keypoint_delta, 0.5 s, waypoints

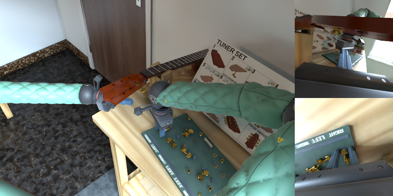R 43 876 684, 0 100 0, -40 0 92, 28. L -77 784 755, 90 -18 -40, -41 0 -91, 0. Base. Camera 1719, -1 71 70, 100 1 0

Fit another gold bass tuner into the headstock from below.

R500486501488500525507500472 L500500500 B500500500
